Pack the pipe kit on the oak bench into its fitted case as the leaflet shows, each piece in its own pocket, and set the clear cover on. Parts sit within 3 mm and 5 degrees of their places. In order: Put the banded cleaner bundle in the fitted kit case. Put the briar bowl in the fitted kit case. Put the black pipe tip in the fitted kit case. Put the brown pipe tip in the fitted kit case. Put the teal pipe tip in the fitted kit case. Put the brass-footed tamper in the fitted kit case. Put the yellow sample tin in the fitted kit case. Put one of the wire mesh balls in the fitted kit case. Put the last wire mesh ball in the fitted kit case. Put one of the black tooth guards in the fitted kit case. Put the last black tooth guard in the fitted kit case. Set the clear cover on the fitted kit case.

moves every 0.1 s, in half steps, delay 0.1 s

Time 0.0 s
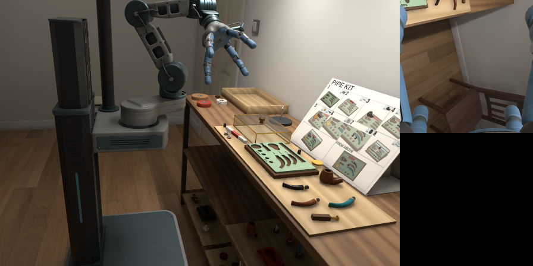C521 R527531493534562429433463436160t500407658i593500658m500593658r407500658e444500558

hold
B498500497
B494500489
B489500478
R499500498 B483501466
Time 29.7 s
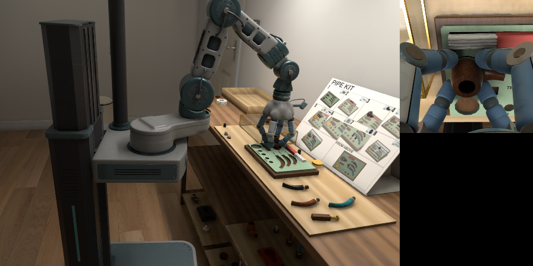C521 R577601508500600500451500413036t500473658i528500658m500528658r472500658e519493501

Rt500496500i504500500m500504500r496500500
hold
Rt500498500i502500500m500501500
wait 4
R500480500500498500500
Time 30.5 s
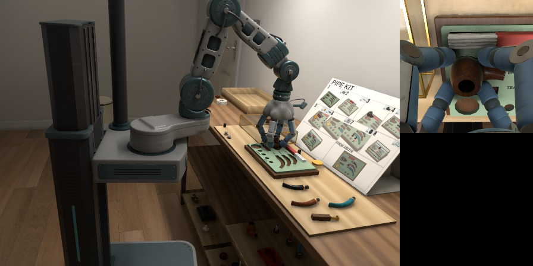C521 R577601508500600500451500413043t500469658i532500658m500531658r468500658e519493501

R501462497500494500500
R509450491501478497500r501500500
R519452485501466497500
R521466479501466497500
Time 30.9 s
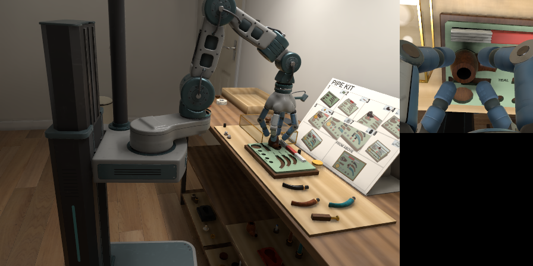C521 R578593507501600501461501408043t500469658i532500658m500531658r468500658e515492500

R520484482501472497500i499500500
R512494488499484498500
hold
hold
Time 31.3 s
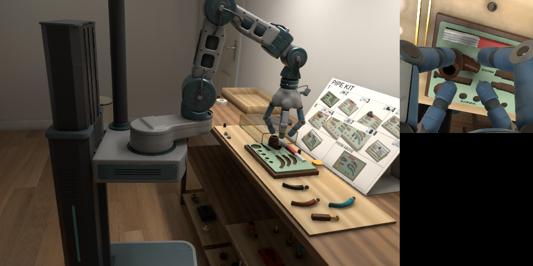C521 R581590504503600501477501403043t500469658i531500658m500531658r469500658e516492497

R500500500500500500500
Ri501500500r499500500
Rt500491503i514500503m500509503r486500503
Rt500471505i543500504m500529505r457500504
Rt500451502i573500492m500544503r427500492
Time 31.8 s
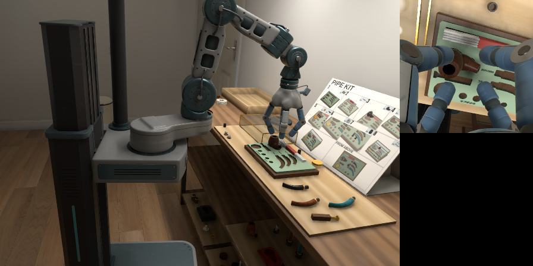C521 R581589504503600501477501403053t500463660i538500660m500536659r462500660e516492497

Rt500452497i576500479m500552497r425500479
Rt500469495m500538495
Rt500485496i525500484m500521495r475500484
Rt500494498i510500491r489500491
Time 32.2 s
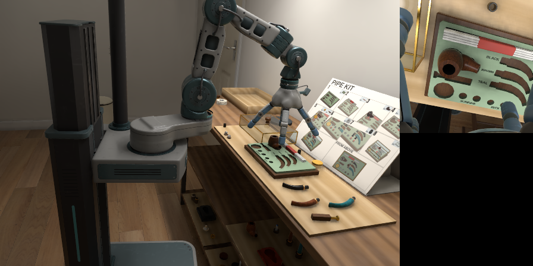C521 R581589504503600501477501403160t500410659i617500644m500589659r384500644e516492497

hold
R504500498500498500500
R511500491500486500500
R520500480501470497500
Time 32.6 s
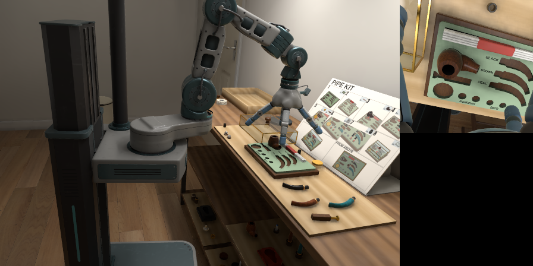C521 R582589503503600501479501402160t500407658i624500639m500593658r377500638e516492497

R527500473500452496500
R533504470499442494500
R530516474498448495500
R523530479498460496500
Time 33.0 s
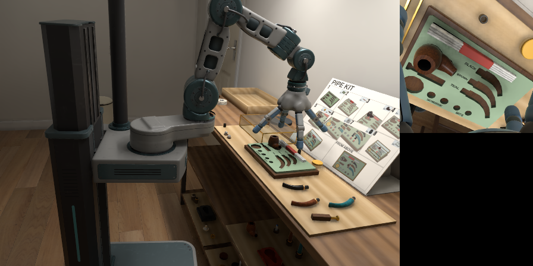C521 R588590498505600502514501401160t500407658i624500638m500593657r376500638e520492494

R512534488499478498500
R505530496
R500518500
hold
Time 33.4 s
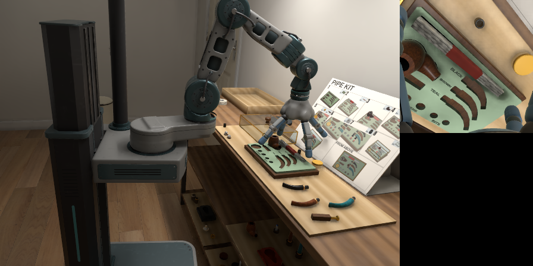C521 R591597496506600502528500404160t500407658i624500638m500593657r376500638e525493492

hold
hold
R500504500
R500510500
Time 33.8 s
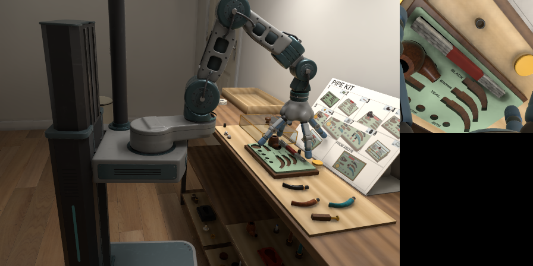C521 R590597496506600502528500404160t500407658i624500638m500593657r376500638e525494492

R500514500
R500516500
R500514500
R500510500
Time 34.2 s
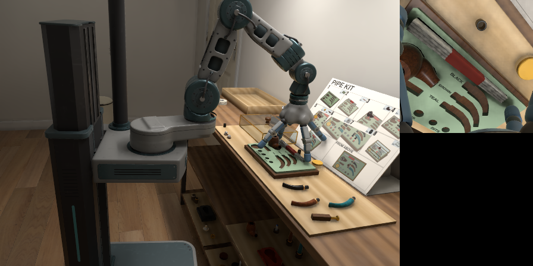C521 R590600496506600502528500404160t500407658i624500638m500593657r376500638e527494492

R500506500
hold
hold
R501500497
R502500495
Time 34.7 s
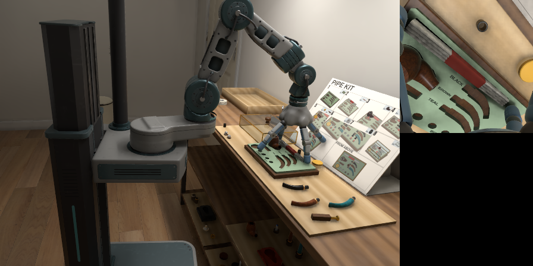C521 R590601496506600502528500404160t500407658i624500638m500593657r376500638e528494492

R502500495
R500500496
R501500497
R501500497
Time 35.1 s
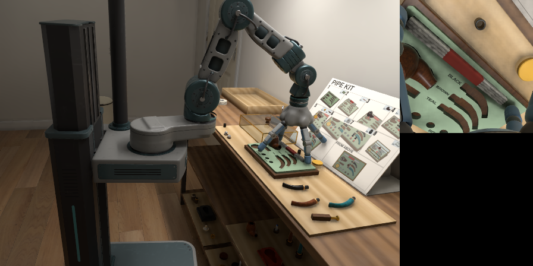C521 R591601495506600502528500404160t500407658i624500638m500593657r376500638e528494491

hold
hold
hold
R499484498
R497470493499502498500t500506500m500494500
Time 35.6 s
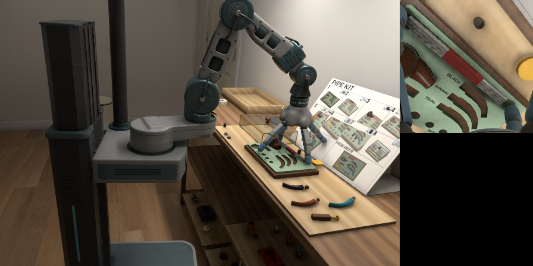C521 R591602495506600502528500404160t500406658i624500638m500593657r376500638e528494491

R493464484500508496500t500512500m500488500
R489470474501512493500t500511500m500488500
R482474460501518488500t500511499m500489499
R478478451502522484500t500511500m500489500
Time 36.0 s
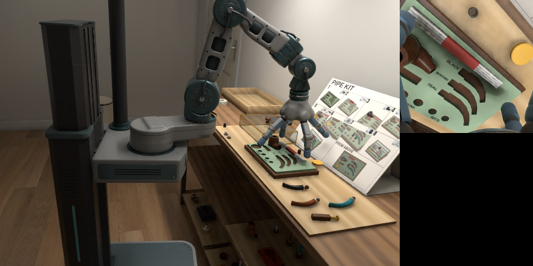C521 R590595491510600502523500403147t500417658i624500638m500583658r376500638e522493490

R474486446504524479500t500511500m500489500
R474494446505526476500t500512500m500488500
R475498448506528473500t500511500m500489500
R478500451506528473500t500511500m500489500e442504517
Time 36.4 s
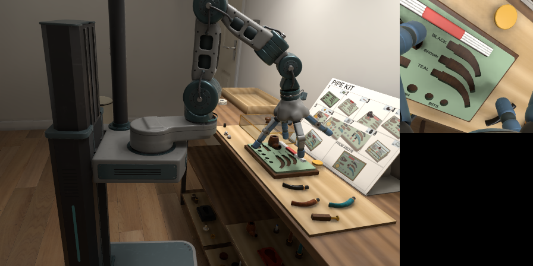C521 R585592480525597501505500400119t500431658i624500638m500570658r376500638e508491489

R478500451506528484500t500512500m500488500e468504521
R479498453508526499500t500512500m500488500e496502515
R482498451508526508500t500512500m500488500e514498507
R484500455508526512500t500512500m500488500e522498499
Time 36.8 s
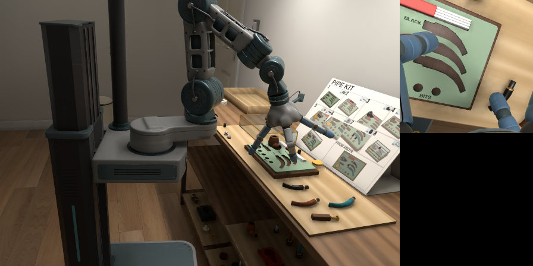C521 R580591470537593500485506401091t500446658i624500638m500556658r376500638e500492492

R484502459507524515500t500513500m500488500e527498492
R484502459506522517500t500513500m500487500e531498486
R485502461505520522500t500513500m500487500
R488504464503518523500t500513500m500487500
